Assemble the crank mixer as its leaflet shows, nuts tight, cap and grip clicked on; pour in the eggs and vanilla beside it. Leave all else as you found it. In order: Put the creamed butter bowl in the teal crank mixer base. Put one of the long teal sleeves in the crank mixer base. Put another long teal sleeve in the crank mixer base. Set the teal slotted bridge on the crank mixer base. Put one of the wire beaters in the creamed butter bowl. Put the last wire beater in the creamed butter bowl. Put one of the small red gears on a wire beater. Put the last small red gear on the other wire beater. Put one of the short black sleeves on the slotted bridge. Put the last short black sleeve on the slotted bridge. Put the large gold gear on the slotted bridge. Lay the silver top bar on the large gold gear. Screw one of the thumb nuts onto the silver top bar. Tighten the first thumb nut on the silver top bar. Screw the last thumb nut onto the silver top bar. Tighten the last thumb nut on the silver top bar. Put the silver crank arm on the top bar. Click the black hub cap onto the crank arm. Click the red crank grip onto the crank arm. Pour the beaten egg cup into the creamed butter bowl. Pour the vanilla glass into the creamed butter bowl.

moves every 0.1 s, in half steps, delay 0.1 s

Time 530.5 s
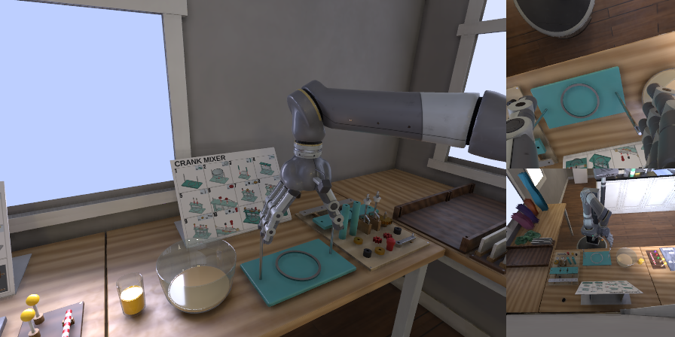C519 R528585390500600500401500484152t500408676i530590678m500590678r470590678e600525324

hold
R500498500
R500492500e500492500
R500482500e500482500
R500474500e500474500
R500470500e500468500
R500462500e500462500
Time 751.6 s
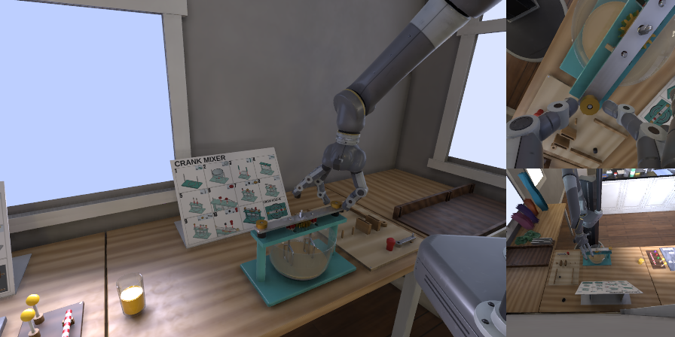C519 R560586428495600503411494545035t500469676i530617663m500528678r470617663e605453364

Ri500503497r500503497
Rr500501499
R500500500t500501500m500498500
Rt500505500i500501499m500495500
Rm500495500
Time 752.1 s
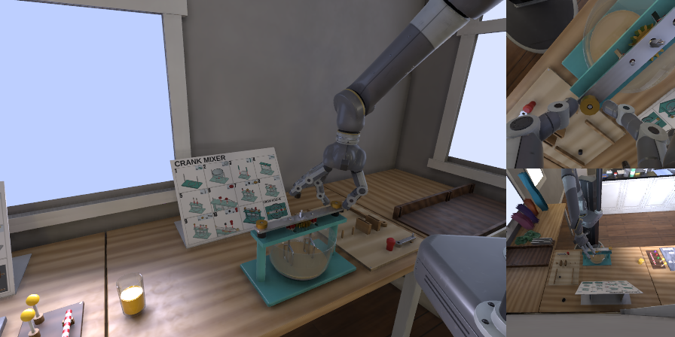C519 R560586428495600501407495536034t500470676i530624657m500527678r470625657e606453365

Rt500504500m500495500
Rt500499500m500495500
Rt500502499m500496498
Rt500514495i500496504m500479491r500495504
Rt500526490i500493506m500464482r500493506
Rt500531486i500493506m500457476r500493506
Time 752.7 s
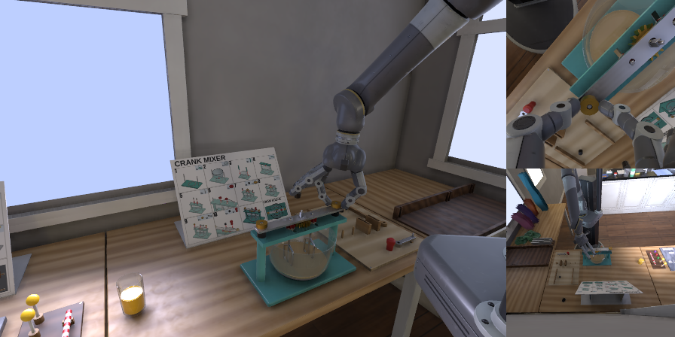C519 R560586428495600501407495536024t500474675i530623658m500521677r470622659e606453365

R500498500502516500500i500492506r500492506
R500498500502538500500i500492506m500457476r500492506
R500498500500550500500i500492506r500492506
R500498500500554500500i500492505r500492505
R500498500500538500500i500492505r500492505
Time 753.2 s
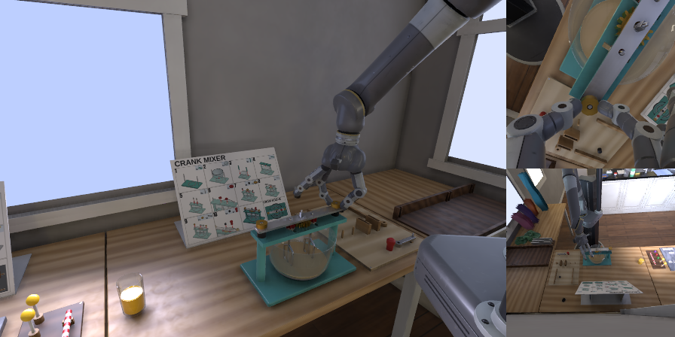C519 R560586428496600503422495562021t500476675i530611668m500520677r470611668e605453364

R500498500500514500500i500492505r500492505
R500498500i500492504r500492504
hold
R500498500500502500500
R500498500500518500500i500495502r500496502
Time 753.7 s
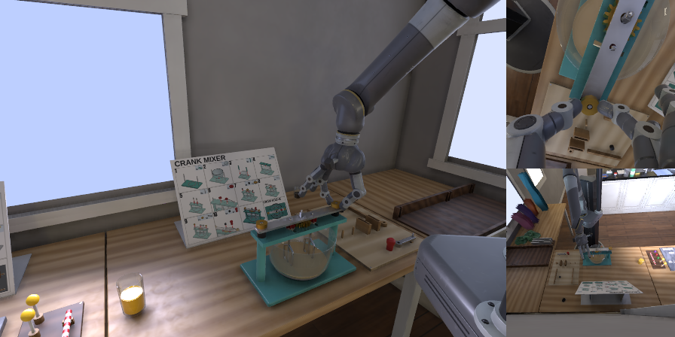C519 R560586428496600504429495570021t500476675i530599674m500520677r470599674e604453363

R500498500500540500500
R500498500500552500500
R498498500500556500500
R500498500500556500500
R500498500500554500500
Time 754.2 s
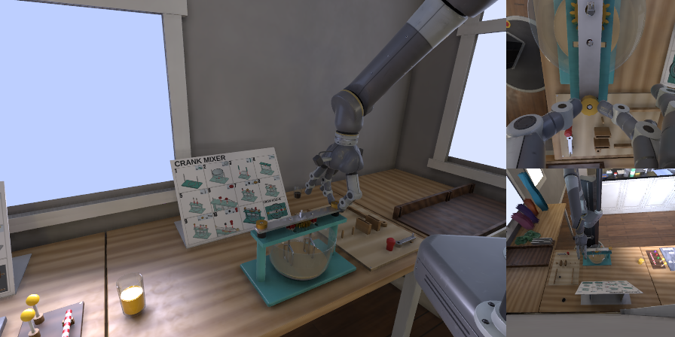C519 R560586428498600505463495593021t500476675i530595676m500520677r470595676e603453362

R500498500500538500500
R500498500500516500500
hold
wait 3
R500498502
hold
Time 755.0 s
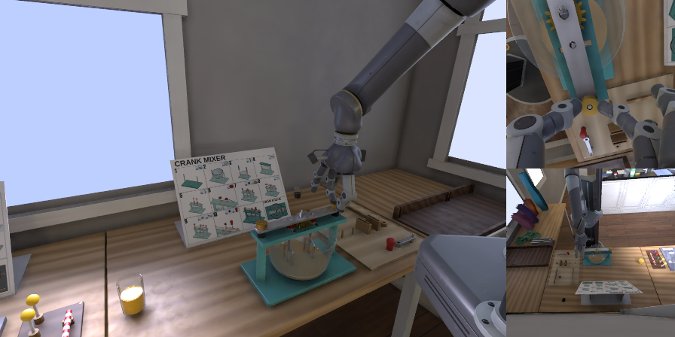C519 R560586428499600505482495598021t500475675i530595676m500520677r470595676e602453362

hold
R500496502t500519493m500471487
Rt500505499m500493498
R500494502t500499500m500501500
R500490500t500498500m500502500
R500476500t500498499m500503499
R504464502500506500500t500496500i500504498m500506500r500504498
R526476504500522500500i500515492m500507500r500516491
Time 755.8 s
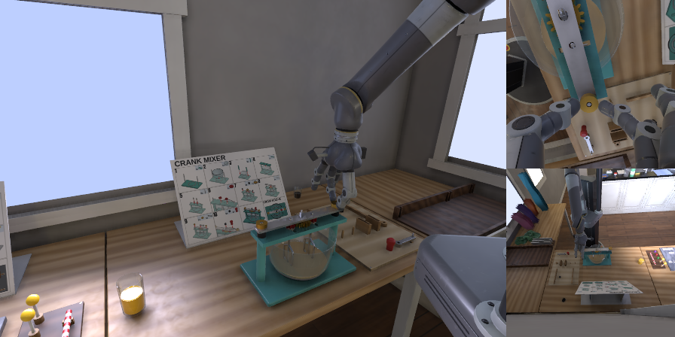C519 R560583428499600505483495598026t500472675i530595676m500522677r470595676e602452360

R547496510500540500500i500520489m500506501r500520488
R555512511498556500500i500519488r500516490
R555520513498568500500i500515489r500514489
R553526511498570500500i500510492r500510492
R551528510498570500500t500499500r500507494
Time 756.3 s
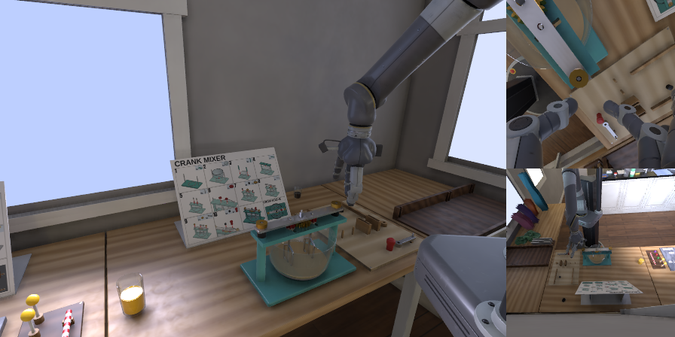C519 R571582431501600505526495596037t500469675i530618663m500529678r470617663e605451359

R551528512500570500500i500503497r500504497
R551528512500570500500
R551530510498570500500
R551530512500570500500
R551530512500570500500
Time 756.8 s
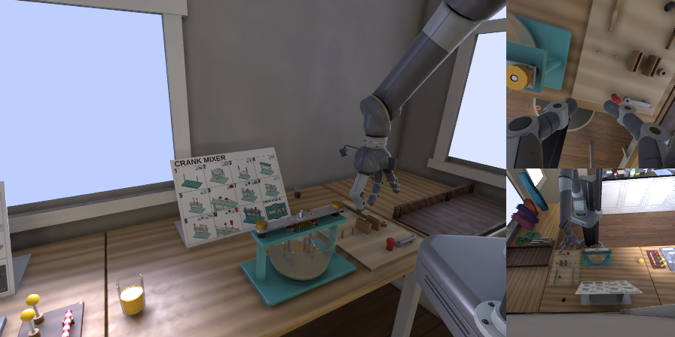C519 R586591434502600501582497557038t500468675i530624657m500530678r470625657e604453364

R549530510500568500500e488510523
R549532510500568500500
R549532510502570502500
R551532512502570502500
R549532512500570500500
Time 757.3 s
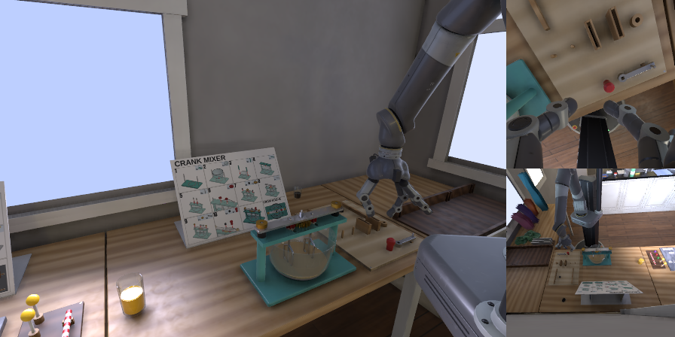C519 R600600437502600500600498492038t500468675i530624657m500530678r470625657e602456372

R547534512500570500500
R547534510502568500500
R549534508502568500500
R547534508502568500500
R543536510502556500500
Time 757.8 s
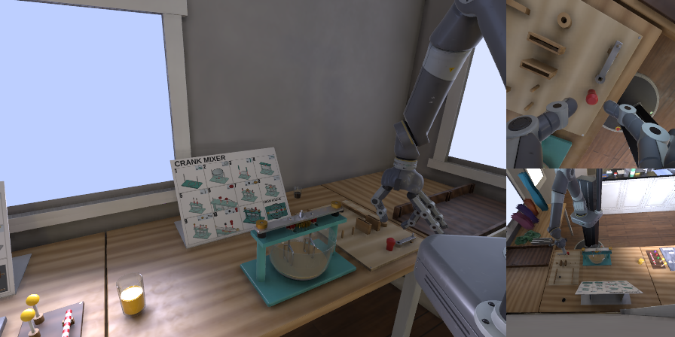C519 R614609440500600499572499430038t500468675i530624657m500530678r470625657e600462381

R539534509502540500500
R529524506502522500500
R514514503
R504508502
R502506502
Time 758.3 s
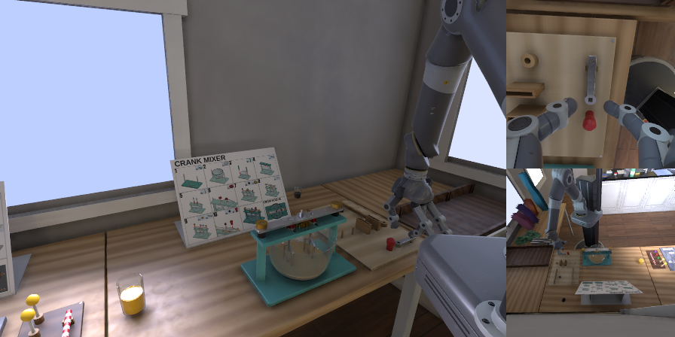C519 R622617442500600500545500411038t500468675i530624657m500530678r470625657e601467389

hold
hold
hold
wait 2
R500500498
hold
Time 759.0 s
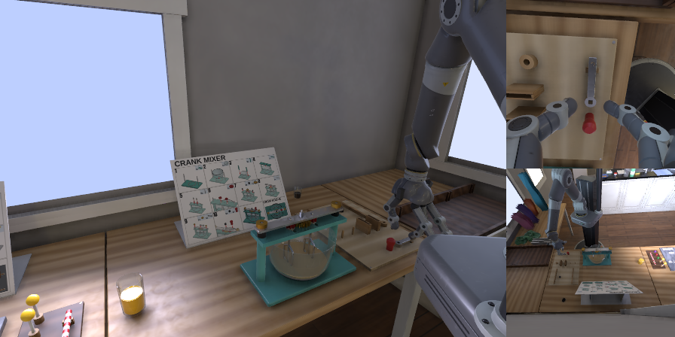C519 R623618442500600500546500411038t500468675i530624657m500530678r470625657e601467390

hold
hold
R500518500m500499499
R502536498t500507498i500497503m500487496r500498501
R502540498t500502500i500501500m500497500r500500499
R502532500t500507499i500499501m500491498r500499501
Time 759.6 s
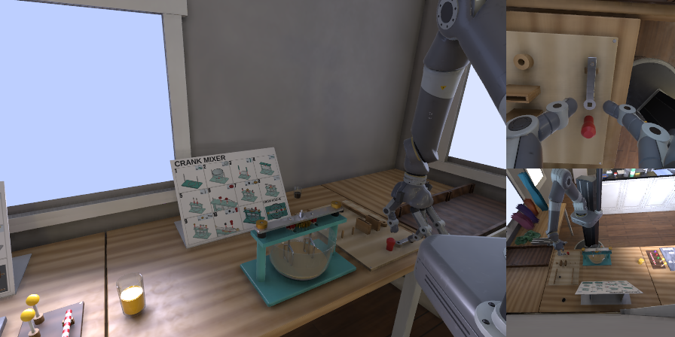C519 R623622441500600500546500411034t500469675i530624657m500526677r470624658e601469393

R500522500t500517495i500494505m500477491r500496504
R500514500t500501500i500500499m500497500r500501500
R500508500t500495502i500503498m500511504
R500504498m500519507
Rm500511503
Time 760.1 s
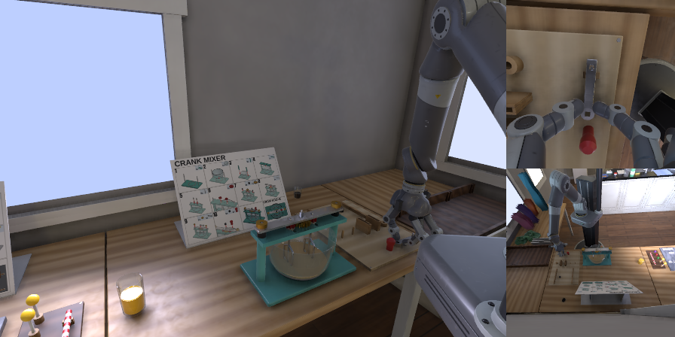C519 R623628442500600500546500411017t500476674i530623658m500517675r470623658e602473397

R500500500m500503501
R500502500m500502501
hold
Rt500503500m500497500
Rt500504500m500495500
hold
Rt500504500m500495500
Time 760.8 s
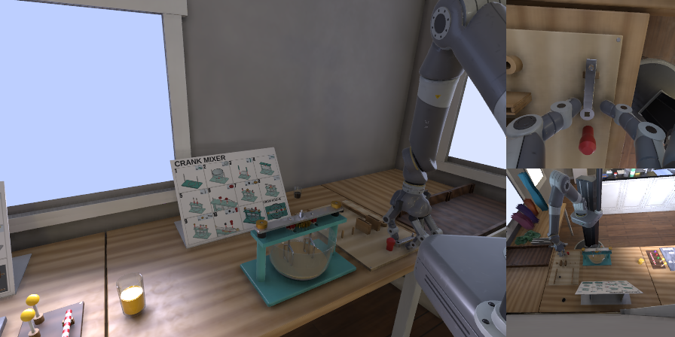C519 R623628441500600500546500411025t500474676i530625657m500523678r470624657e602473397

Rt500504500m500495500
Rt500504500m500495500
Rt500504500m500495500
Rt500504500m500495500
Rt500504500m500495500
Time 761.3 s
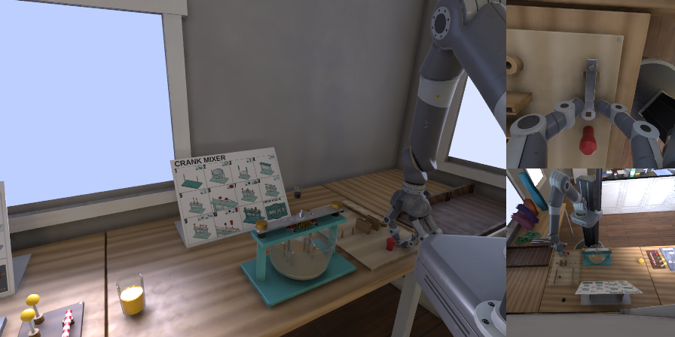C519 R623628442500600500546500411014t500479676i530625657m500516678r470624657e602473397

Rt500504500m500495500
Rt500503499i500499501m500495498
Rt500510496i500496504m500484493r500496503
Rt500516493i500493506m500475487r500493506
Rt500518492i500491507m500473486r500493506
R500498498t500519492i500490507r500492506
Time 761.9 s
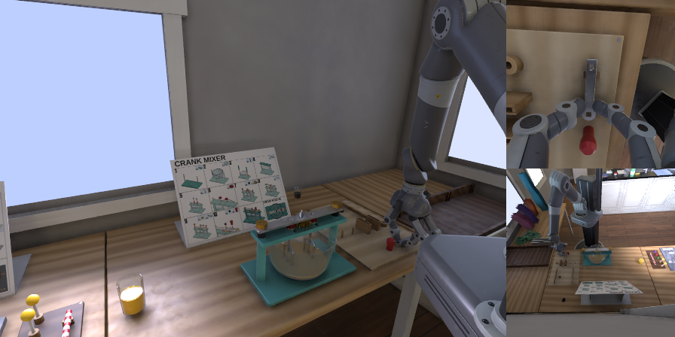C519 R623628442500600500546500411008t500481675i530621660m500512677r470621660e602473397

R500480498i500494505r500492506
R498458500500498500500i500498501r500492506
R494436499500480500500r500492505
R486422495500458500500i500499501r500493505
R475422492500444500500i500495503r500495503
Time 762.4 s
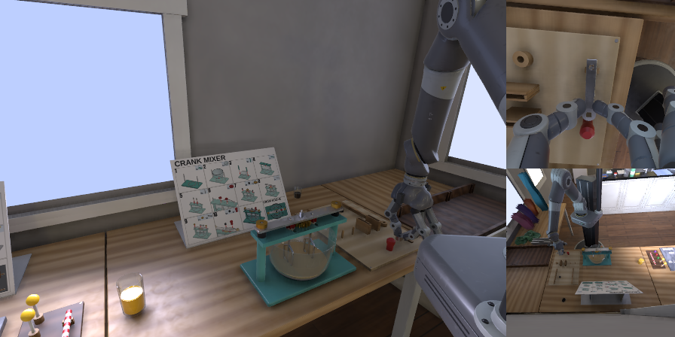C519 R622619441500600501552500414007t500482675i530608670m500512677r470609669e602467390

R465426489498434498500
R455432486498432498500i500497501r500500499
R446438485500432500500i500497501r500499501
R442442483500432500500i500496502r500496502
R438448481498432500500i500494503r500496502
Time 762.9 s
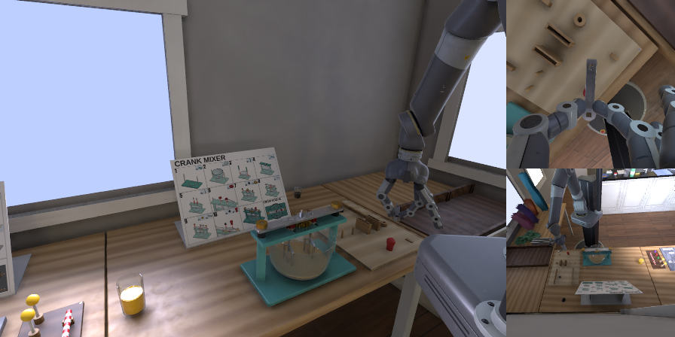C519 R611599438500600501592500460007t500482675i530603673m500512677r470605672e604456372

R434454480498432500500r500501499
R432458480498432502500i500496502r500499500
R430460478498432502500
R430464478500434500500
R428470478500434500500i500498500r500496502
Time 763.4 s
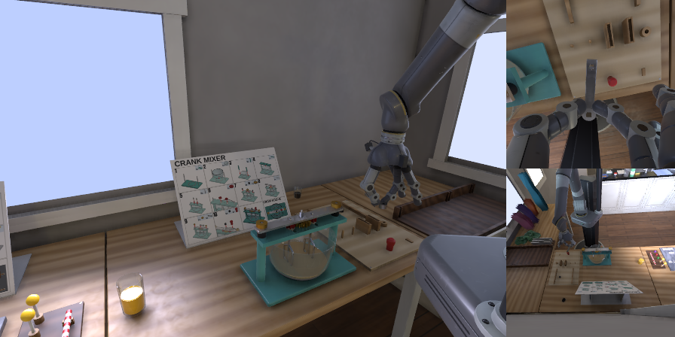C519 R593586432499600501597500526007t500482675i530597676m500512677r470600674e606451359

R424472476498432502500
R424474476498432502500
R424476476500432502500
R424480476498434502500
R424482476498434500500
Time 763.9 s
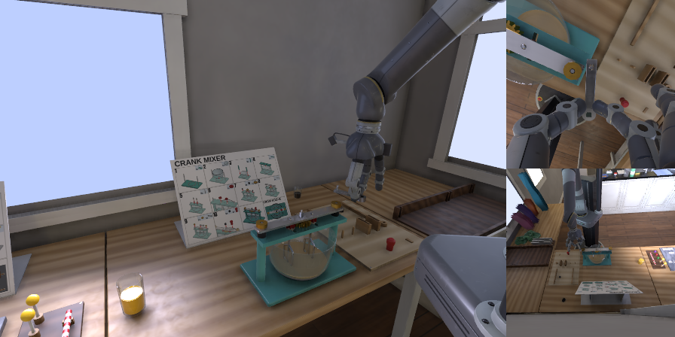C519 R572578426499600501560500580007t500482675i530594676m500512677r470597676e606450353

R422486477500432500500
R422488477500432502500
R422490475498434502500
R422494477498434500500
R422500477498432500500
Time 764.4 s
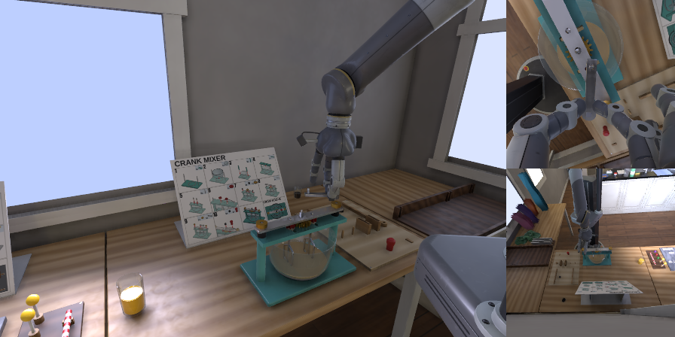C519 R549574419499600499498501600007t500482675i530595676m500512677r470597676e601451354

R422506477498438502500
R436512479500460502500
R452516484500484502500
R471514490
R488512497
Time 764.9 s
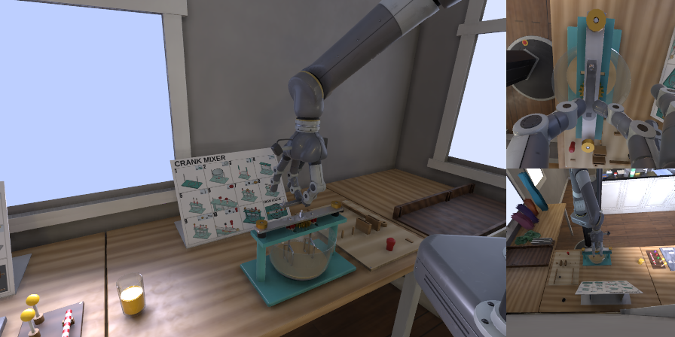C519 R530576413499600498453502588007t500482675i530595676m500512677r470597676e594454360

R496508498
R500506498
hold
hold
hold
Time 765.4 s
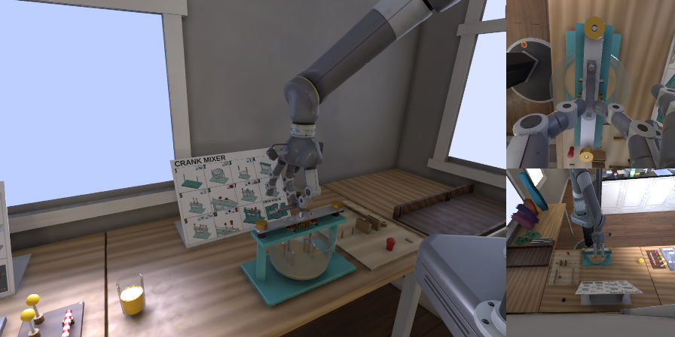C519 R529579412499600498454502589007t500482675i530595676m500512677r470597676e592454361

R500504500
R498508500
R500510500
R500510500
R500510500
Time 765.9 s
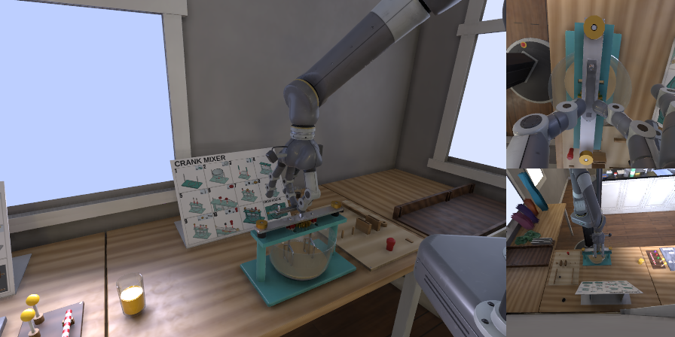C519 R528581412499600498454502589007t500482675i530595676m500512677r470597676e592455362

R500512500
R500512500
R502512500
hold
hold
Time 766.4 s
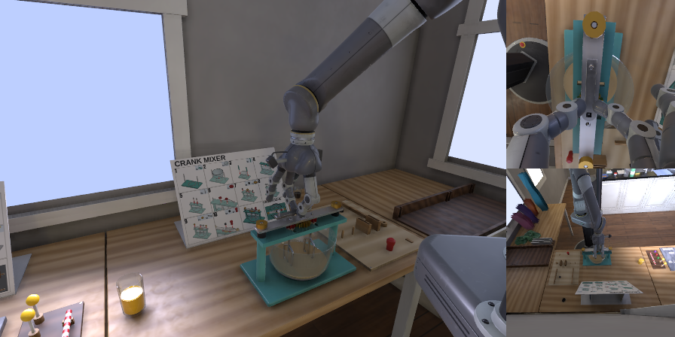C519 R528584412499600498454502589007t500482675i530595676m500512677r470597676e590456363

hold
R500506500
R500510500
R500510500
R500506500
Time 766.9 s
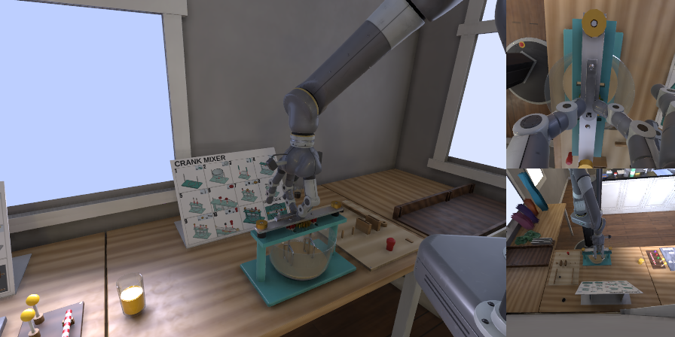C519 R528585413499600498454502589007t500482675i530595676m500512677r470597676e590456364

hold
hold
R500498500t500514495m500480491r500499500
Rt500505498m500493497
R500496500t500499500m500501500r500501500
R500492500t500498500m500502500r500501500
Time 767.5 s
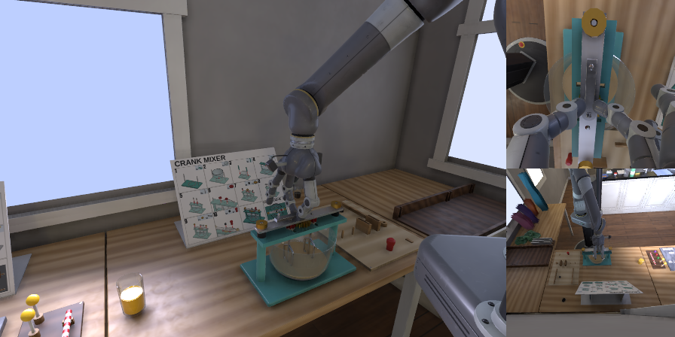C519 R528586413499600498454502589009t500481675i530595676m500513678r470596676e590456364

R500476500t500497500m500502500
R504462504t500496500m500503500
R523460528t500492500i500514493m500511500r500513492
R541470557500500498500i500520489r500520487
R557492581r500520487
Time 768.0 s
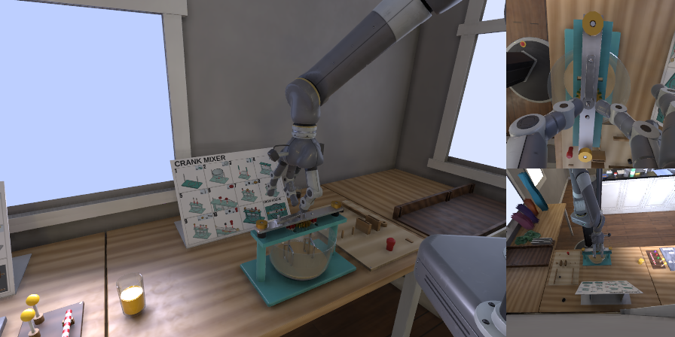C519 R532578417499600498454501589023t500475676i530602673m500521678r470603672e594455362

R566516595i500515490r500514490
R571530600i500512491r500509493
R571536598502500500500m500501500r500506495
R569542596i500504497
R568544594i500503497
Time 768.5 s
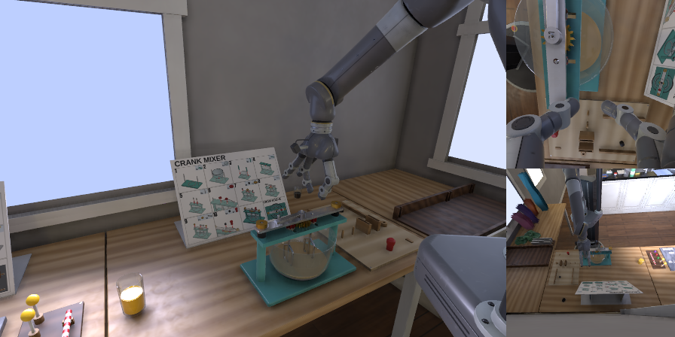C519 R548583441499600498454502589031t500472676i530622660m500526678r470623659e595459374

R566546595i500502498
R566548595504500500500
R568550594
R566550593
R566552593
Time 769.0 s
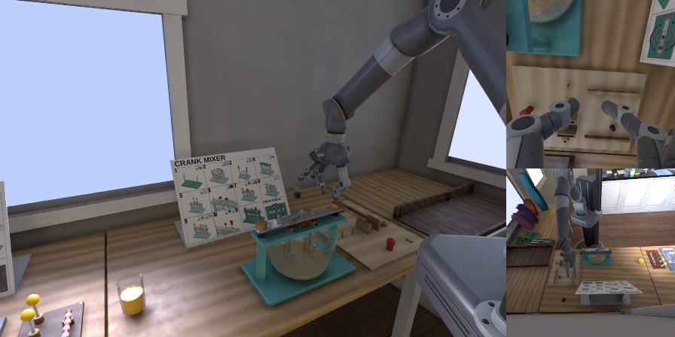C519 R568596467500600498454501589032t500472676i530624657m500527678r470624657e598470393

R564554591504500500500
R562556589
R559554583
R548546568
R534536549
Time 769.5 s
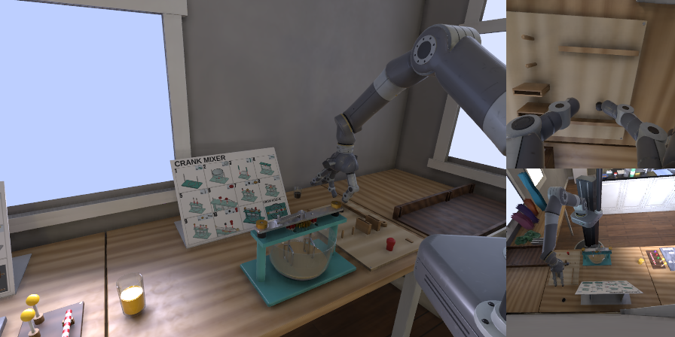C519 R586611492500600499453501588032t500472676i530624657m500527678r470624657e604489411

R519524529
R509514515
R503508508
R500504504
hold
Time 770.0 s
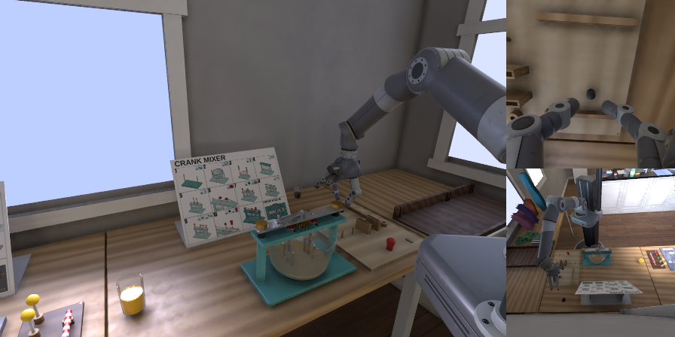C519 R591618500500600500454500589032t500472676i530624657m500527678r470624657e606498417

R500500500
hold
hold
R500518500t500502500m500497500
R500534502t500507498i500496504m500488496r500496503
R500540502t500503500i500499500m500495499r500499500
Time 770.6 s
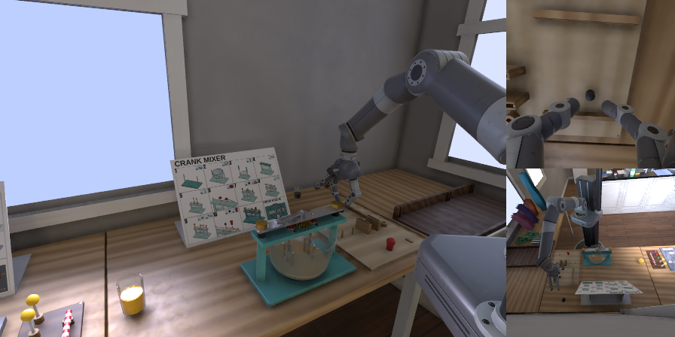C519 R591621500500600500454500589029t500472675i530624657m500525678r470624658e606499417

R500534500t500509498i500496503m500487496r500496504
R500522500t500498501i500503498m500506502r500503497
R500512500
R500506500
R500504500r500505496
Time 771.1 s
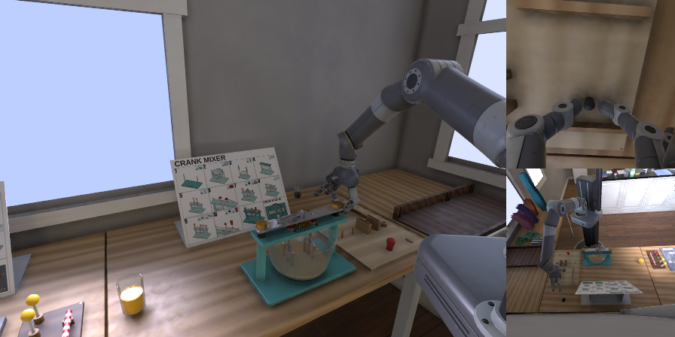C519 R591628501500600500454500589024t500475675i530624657m500523677r470620661e606503420

R500502500r500505496
hold
hold
Rt500504500m500496500
hold
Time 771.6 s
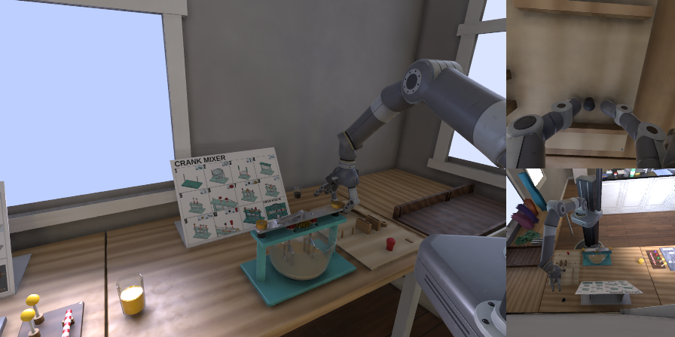C519 R591628501500600500454500589027t500474676i530625657m500525678r470624657e606504420

Rt500504500m500496500
Rt500504500m500496500
Rt500504500m500496500
Rt500504500m500496500
Rt500504500m500496500
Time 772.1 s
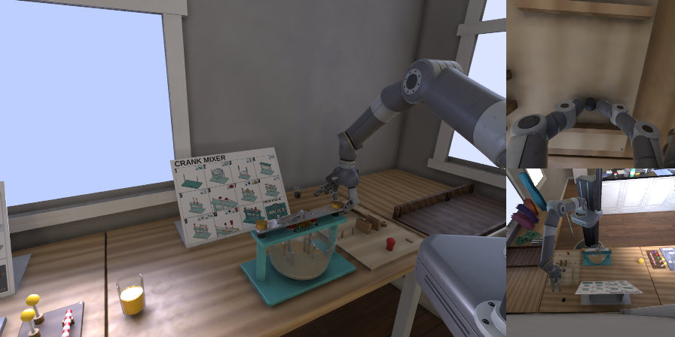C519 R591628501500600500454500589016t500479676i530625657m500518678r470624657e606504420

Rt500501500m500499500
Rt500503499i500497503m500494498r500498501
Rt500506498i500493506m500490496r500494505
R500498500t500507497i500493506m500489495r500493506
R500492500t500508497i500492506m500489496r500492506
R498476498i500492506m500490497r500492506
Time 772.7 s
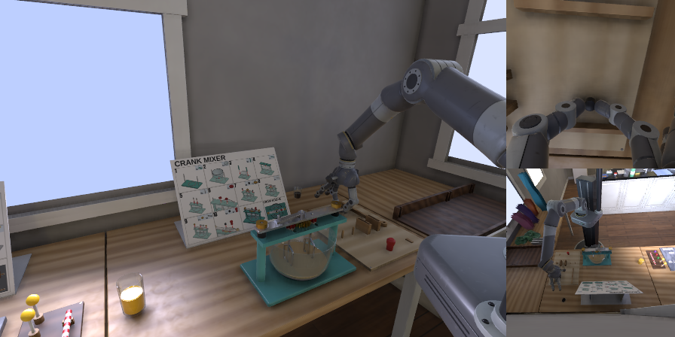C519 R591627501500600500454500589012t500480676i530617663m500516677r470617663e606503420

R495458492i500492506r500492506
R486446477i500492505r500492505
R472438458i500492505r500492505
R457434440i500492505r500492505
R447436424i500492504r500492505
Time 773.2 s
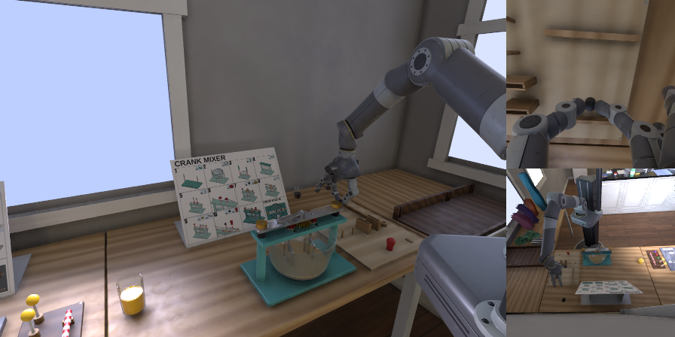C519 R586614494500600501454499589012t500480676i530606671m500516678r470606671e605493414

R440438413496500498500
R438442409
R436448407496500498500i500495502r500499500
R436450405
R435454403496500498500
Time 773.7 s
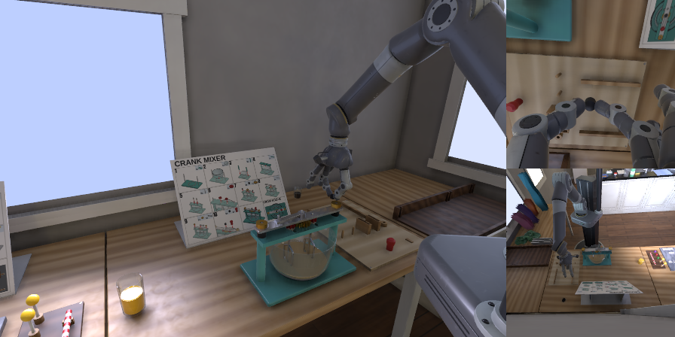C519 R567596467501600500454501589012t500480676i530596676m500516678r470599675e597470392

R433456403t500508497r500498501
R433458403496500498500
R431458402494498499500
R433462403
R433464403496500498500
